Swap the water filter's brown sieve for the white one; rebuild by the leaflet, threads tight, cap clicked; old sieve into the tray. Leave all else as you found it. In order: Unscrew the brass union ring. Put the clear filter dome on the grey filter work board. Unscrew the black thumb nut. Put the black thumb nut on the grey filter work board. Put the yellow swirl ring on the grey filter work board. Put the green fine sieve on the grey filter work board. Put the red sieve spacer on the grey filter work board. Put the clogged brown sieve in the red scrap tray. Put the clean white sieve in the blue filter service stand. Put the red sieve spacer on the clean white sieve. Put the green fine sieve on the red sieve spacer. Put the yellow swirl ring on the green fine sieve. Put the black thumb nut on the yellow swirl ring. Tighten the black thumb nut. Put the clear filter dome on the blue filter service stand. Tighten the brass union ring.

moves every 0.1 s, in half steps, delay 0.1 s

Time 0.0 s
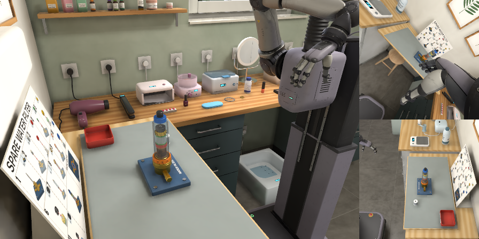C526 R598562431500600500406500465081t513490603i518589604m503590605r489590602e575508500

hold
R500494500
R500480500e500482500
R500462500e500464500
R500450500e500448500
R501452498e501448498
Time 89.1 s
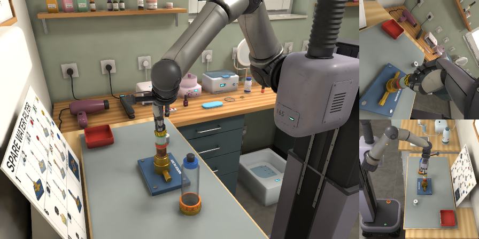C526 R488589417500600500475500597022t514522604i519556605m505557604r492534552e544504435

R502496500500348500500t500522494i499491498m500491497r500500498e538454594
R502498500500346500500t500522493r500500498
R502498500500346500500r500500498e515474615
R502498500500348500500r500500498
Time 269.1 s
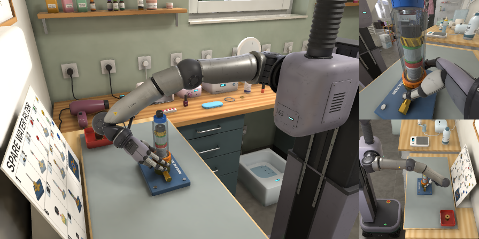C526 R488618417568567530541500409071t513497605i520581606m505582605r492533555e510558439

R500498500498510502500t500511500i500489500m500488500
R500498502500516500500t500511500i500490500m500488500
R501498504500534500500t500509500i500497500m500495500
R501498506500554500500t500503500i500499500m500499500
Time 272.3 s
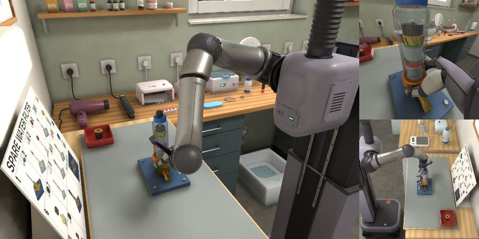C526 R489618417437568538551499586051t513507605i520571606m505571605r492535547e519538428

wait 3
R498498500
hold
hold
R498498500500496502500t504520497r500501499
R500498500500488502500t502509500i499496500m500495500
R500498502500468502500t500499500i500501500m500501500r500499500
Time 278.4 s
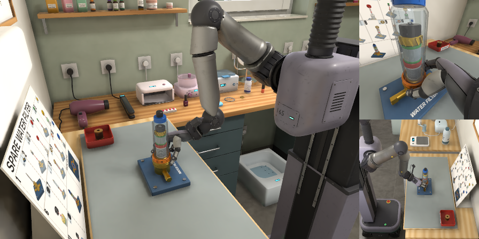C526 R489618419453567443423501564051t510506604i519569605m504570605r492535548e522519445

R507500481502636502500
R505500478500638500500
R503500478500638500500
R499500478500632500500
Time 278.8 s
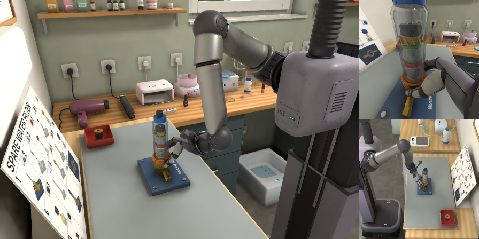C526 R489618418426567495493500600051t511506604i519569605m504569605r491536547e522527432

R496500481500618500500
R496500485500596500500t508525497
R495500489500564500500
hold
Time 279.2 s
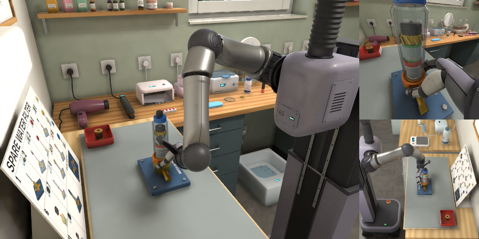C526 R490619417433567532543500590051t512507604i519571605m504570605r491536547e520536429

hold
R496498499
hold
hold
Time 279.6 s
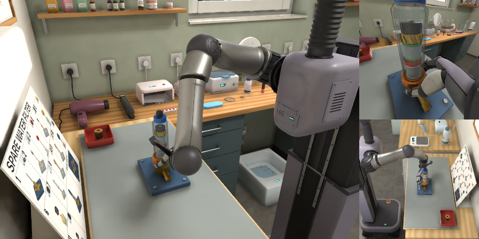C526 R490619417437568538552499586051t513507605i520571605m504570605r491536547e519539428

R496498501500496502500t503515499i499493500m500492499
R496498501500488502500t501504500i500498500m500498500
R497498504500466502500t500499500i500501500m500501500
R499498506499442504500t500498500i500503500m500502500
R499498510499408504500t500497500i500504500m500503500
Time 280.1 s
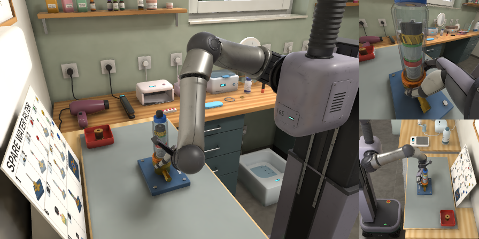C526 R490619417434568533544499590054t513505605i520572605m504572605r491536547e519538428

R498498514500380502500t501495500i500505500m500505500r500500501
R498498516500362500500t500492500i500508500m501509500r500499504
R500498516502354500500t500494500i500506500m501507500
R502498514502358498500r500499504
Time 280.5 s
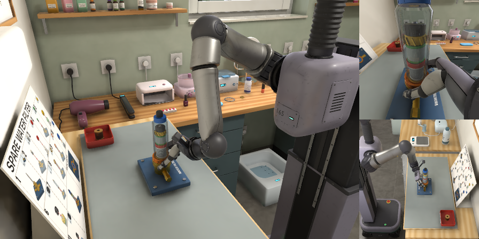C526 R488618418426566488484500599068t513499605i520579605m505579605r491535549e522528431

R502500512503364496500r501499505
R503500508501370496500e495468566
R501502506501374496500r500499504
R499500506500376498500
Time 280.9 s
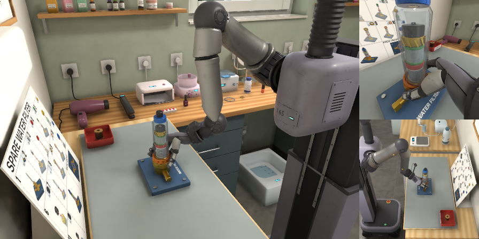C526 R487618418452567443423499564072t513497605i520581605m505581605r492534554e524520439

R496500503500378498500r500500501
R492498503500378500500e480504604
R490500503500376502500e481514568
R487500504502372502500e477528535
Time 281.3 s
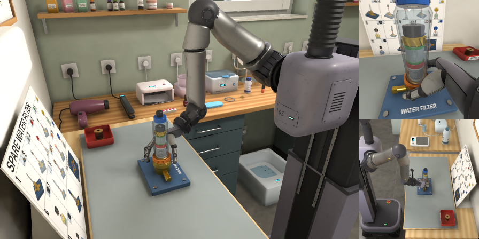C526 R488618417497566425400500505072t513497605i520581605m505581605r492534555e521518454

R488502502502368502500e471544502
R488502498504360503500e465562475
R492504497504354501500
R495504493506348501500
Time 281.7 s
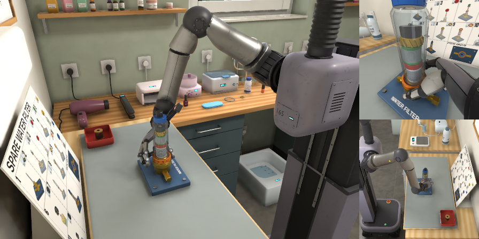C526 R487618417549566444427497432072t513497605i520581605m505581605r492534555e515527455

R499504492506346499500
R502502488504346499500
R504500486504356499500
R506498487502374500500
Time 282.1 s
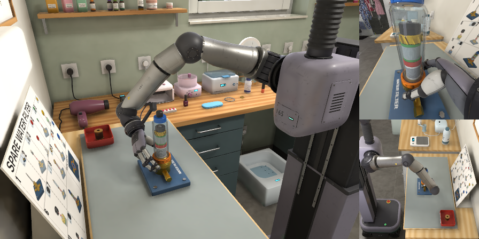C526 R487619417574567491489499401072t513497605i520581605m505581605r492534555e511540447

R506498489502404500500
R505496493500440500500
hold
hold
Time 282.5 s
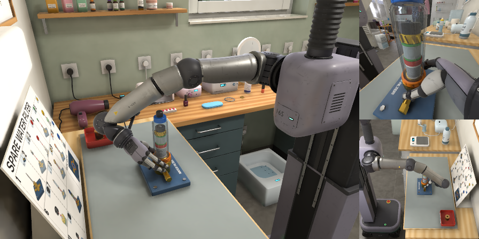C526 R487619417569567528538500407072t513497605i520581605m505581605r492534555e510557439

hold
hold
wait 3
R504498501
hold
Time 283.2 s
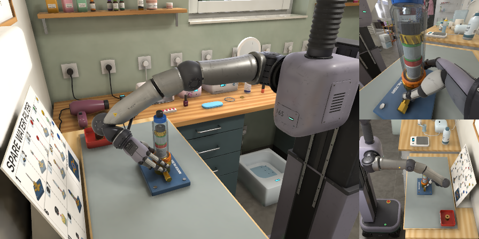C526 R487619417568567530540499409072t513497605i520581605m505581605r492534555e510559439

hold
hold
R504498499502502502500t500502500i500497500m500497500
R504498499502504502500t500511500i500489500m500489500
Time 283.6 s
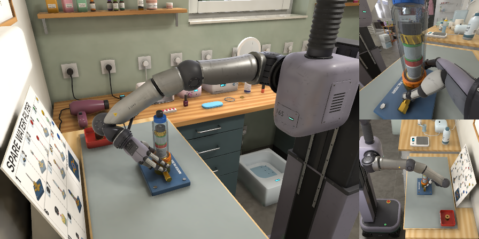C526 R487619417568567530540499409072t513497605i520581605m505581605r492534555e510558439

R502498500502510500500t500512500i500488500m500488500
R502500500500516500500t500511500i500488500m500488500
R499498504500534500500t500499500i501500500m500495500
R499498506500554500500t500506500i500497500m500497500r500500499
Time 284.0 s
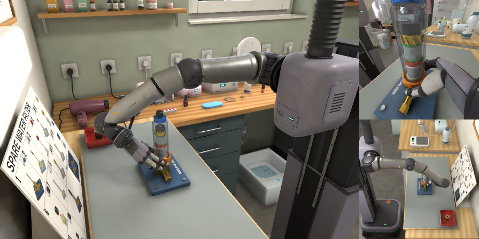C526 R488619417569567527537500407054t513506605i520572605m505572605r492534555e510557439

R501498510500582500500t501516499i499493500m500494499r500500497e500412546
R500498514500604500500t501524497i499489499m500491498e507394555
R504498515500620500500t501522497m500490498e514386562
R506498515500628500500t501522497i499487499m499488498r500500498e524386566
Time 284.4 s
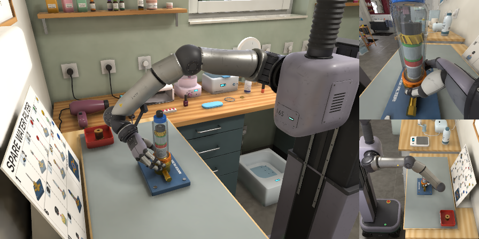C526 R487619417574567501502500400052t513507605i520572605m506571605r492534553e510546444

R508498513502632500500r500500498e531390569
R511498511502634500500r500500498e537400571
R513498512502634498500t501523497i498489499m500490498r500500498e539414570
R515498510500632498500e537430557
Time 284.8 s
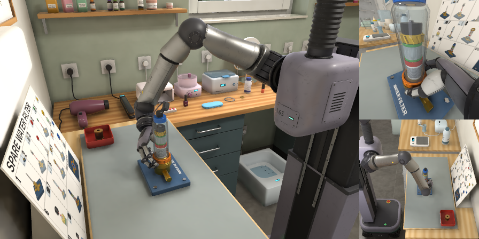C526 R488619418558567453438499422051t513506605i520570605m505570605r492534551e514529454

R517498506501628496500r500500498e533446527
R518498504501624496500e526462485
R518500502503622496500e521476444
R518500500504620499500t505524497r500501499e519486414
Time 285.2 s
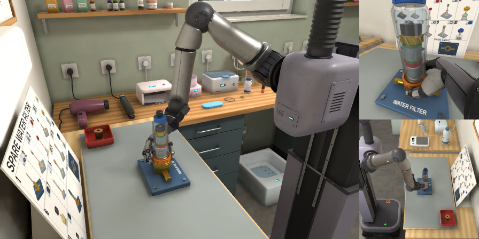C526 R488619418516566426402500479051t511506604i519570605m505570605r492534549e519520460

R516500500504614501500e519496402
R516500498504602501500
R514500498504578501500
R510500499t505523497m500489498r500501499
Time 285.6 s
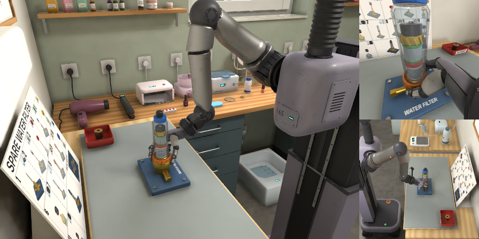C526 R488619418472567431408501539051t511507604i519570605m505570605r492535548e522518447

hold
R504500501500508502500
hold
hold
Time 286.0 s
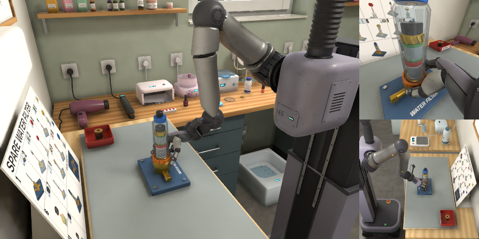C526 R489619418459568439417501556051t513507604i520571605m505571605r492536547e523518442

R502498498500502500500
R504498499500510500500t504534493i498482498m499483496
R504498497498520500500t505542488i498478496m499479494
R504498497498532502500t505543487i498477496
